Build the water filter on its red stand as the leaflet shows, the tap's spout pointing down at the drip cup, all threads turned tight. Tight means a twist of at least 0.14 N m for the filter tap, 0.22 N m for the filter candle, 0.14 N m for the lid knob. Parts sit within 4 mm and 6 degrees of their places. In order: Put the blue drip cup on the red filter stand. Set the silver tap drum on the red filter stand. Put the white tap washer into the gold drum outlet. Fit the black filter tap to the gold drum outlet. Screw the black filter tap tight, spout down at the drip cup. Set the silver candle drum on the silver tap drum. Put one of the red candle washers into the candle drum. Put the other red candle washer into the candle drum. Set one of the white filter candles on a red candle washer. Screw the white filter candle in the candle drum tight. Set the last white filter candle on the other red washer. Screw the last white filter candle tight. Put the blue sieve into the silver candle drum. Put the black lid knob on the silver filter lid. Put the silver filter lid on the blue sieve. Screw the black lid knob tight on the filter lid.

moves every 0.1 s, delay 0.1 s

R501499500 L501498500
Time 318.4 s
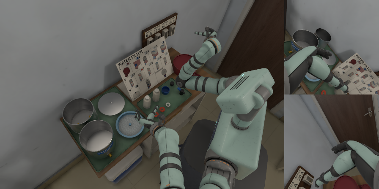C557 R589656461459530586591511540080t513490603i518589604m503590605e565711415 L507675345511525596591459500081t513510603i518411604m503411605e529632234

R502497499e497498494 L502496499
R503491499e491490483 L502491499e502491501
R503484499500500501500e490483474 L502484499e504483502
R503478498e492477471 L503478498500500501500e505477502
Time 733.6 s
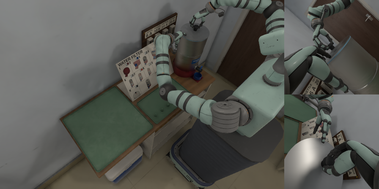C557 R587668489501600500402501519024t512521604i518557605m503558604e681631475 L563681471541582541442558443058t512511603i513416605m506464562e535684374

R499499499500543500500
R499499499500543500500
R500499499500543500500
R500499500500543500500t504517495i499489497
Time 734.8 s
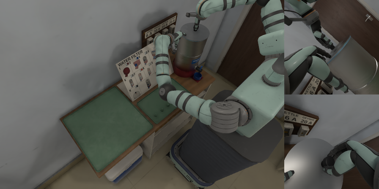C557 R586668489499600500531500595024t510521604i519557605m503558604e653608464 L563681471541582540442558443058t512511603i513415605m506464562e535684374

hold
R501498500500496500500t505513497i499493498m500496499
R501498500500490500500t502504500i500498500m500499500
R501499500499474500500t499500500i500501500m500501500
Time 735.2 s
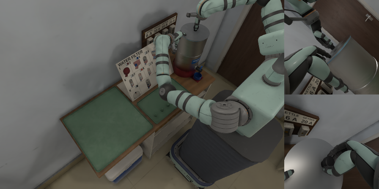C557 R586668489500600500523500597025t512520604i519557605m503558605e655609465 L563681471541582541442558443058t512511603i513415605m506464562e535684374

R500499499499458500500t499499500i500501500m500502500
R501499499500451500500t498499500i500502500m500503500
R501499499500449500500t498498500i500502500m500503500
R500499499500449500500t499495499i500505500m500505500
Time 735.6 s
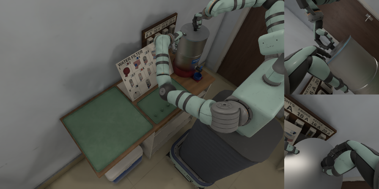C557 R587668489501600499456501590030t511518605i519560605m503561605e672619472 L563681471541582541442558443058t512511603i513416605m506464562e535684374

R500499499500449501500t501496500 Li501510502
R500499499499449501500i499504500
R500498499499449500500t502499500
R500498499500449501500
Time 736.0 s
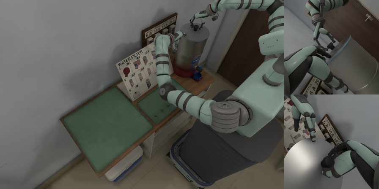C557 R587668489502600500406502533038t512514604i518564605m503564605e681628474 L563681471541582541442558443058t512511603i513416605m506464562e535684374

R499499499500452501500t501500500
R499499499500470501500
hold
Li501510502
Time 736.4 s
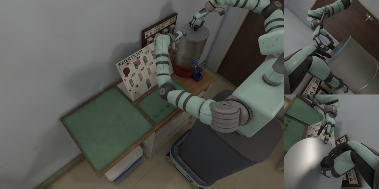C557 R587668489500600500401500488038t512514604i518565605m503564605e679634476 L563681471541582541442558443058t512511603i513416605m506464562e535684374

R500498498500500500500
hold
R500499499500497500500t500503500i500497500m500498500
R500499498500484500500t500505500i500495500m500496500
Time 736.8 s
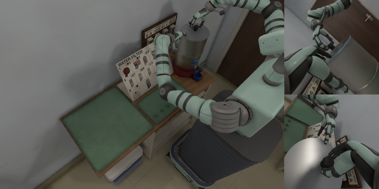C557 R587668489500600500401500486037t513514604i518564605m503564605e679634476 L563681471541582541442558443058t512511603i513416605m506464562e535684374

R500499498500470499500t500505500
R500499499500471500500t500505500i500495500m500496500
R500499499500479500500t500504500i500495500m500496500
R501499498500490500500t500499500i500495500m500496501
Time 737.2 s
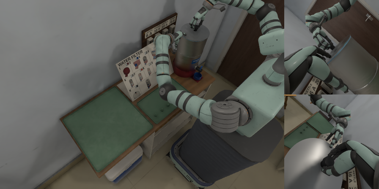C557 R587668488500600500414500449028t513519605i518559605m503559605e672638477 L563681471541582541442558443058t512511603i513416605m506464562e535684374

Ri500501500m500496501
R500499499500502500500i500501500m500495500
R500499499500505499500t500508499i500495499m501499499
R500499499500516499500t501520495i499486496m501495497e509492498
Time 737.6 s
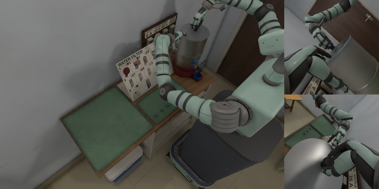C557 R587668488501600500413500450027t513518605i518558605m503557606e672638477 L563681471541582541442558443058t512511603i513416605m506464562e535684374

R500499499500527500500t502521494i499486496
R501499499500531501500t503522494i499487496m500493498
R500499500500532500500t506524492i499485495m500491497
R499499500500532500500t508526491i499483494m500489496
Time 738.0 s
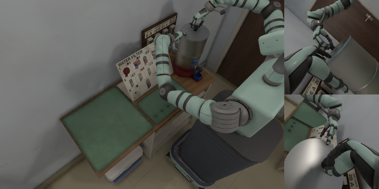C557 R587668488501600500400501492024t508520604i518556605m504558605e680633475 L563681471541582541442558443058t512511603i513416605m506464562e535684374

R499499501500530500500t510529489i499482493m500488495
R500499501500519500500t511530488i499481493
Rt512531488
hold
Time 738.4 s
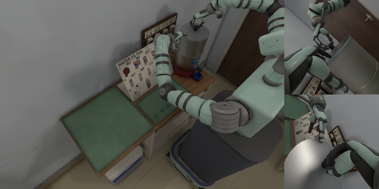C557 R587668488500600499402500520022t507521604i520554605m504558605e682630474 L563681471541582540442558443058t512511603i513416605m506464562e535684374

hold
R500499500501508500500t514531488
R500499500501515500500
R500499500500511500500
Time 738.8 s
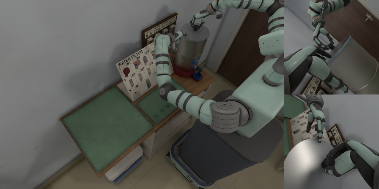C557 R587668488500600500405500530022t506521604i520554605m504558605e682628474 L563681471541582540442558443058t512511603i513416605m506464562e535684374

Rt517531487
R501499501500502499500
hold
Rt519531486i496482492
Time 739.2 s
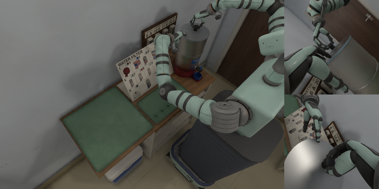C557 R587668488500600499406500533022t506521604i520553605m504558605e682628474 L563681471541582540442558443058t512511603i513415605m506464562e535684374

R500499501500500500500t513524492i497486495m500491497
R500499501500496500500t506509499i499495499m500497499
R500498500500492500500t499500500i502500500m500501500
R500498500501489499500t500499500i501501500m500501500
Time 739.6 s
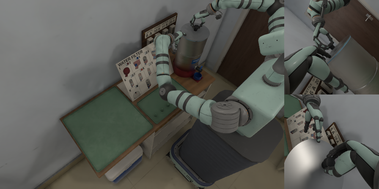C557 R587668488500600499404500526024t506519604i520554605m504558605e682629474 L563681471541582540442558443058t512511603i513415605m506464562e535684374

R500499500501488499500t500499500i501502500m500502500 L500500498
R500499499500492500500t500499500i500502500m500503500 L500491497
R500498499500496500500t500495500i500506500m500506500 L499481493
R500496498t504490500i498513500m500511500 L496479478
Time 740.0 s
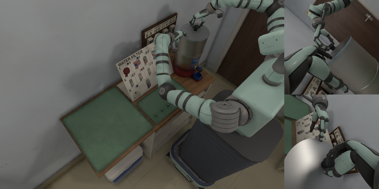C557 R587668489500600500401501514030t506517604i521558605m504562605e682630474 L563677470541582540441557443054t512511603i514424607m506464562e534682374

R500494498t505486500i498516500m500515500 L492482463i499491498e478502475
R500484497t505484500i498518500m500517500 L490485455i499487497e476504469
R503474496500500501500i498513500 L490486453i499488497
R517472494501500505500t502493500m500505500 L490487454i500493498
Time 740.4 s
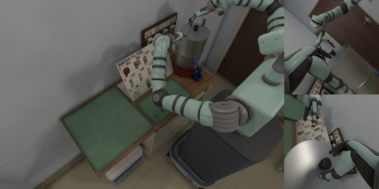C557 R587662488500600500401500514065t511501604i519578606m504580605e682628474 L559671453540582541441557442059t512511603i513414605m506464562e524684361

R533476493502500510500m500501500 L491488455i500497499
R545485491502500514500 L493489458
R552492489502500516500 L494489462
R553496488501500516500 L494490468
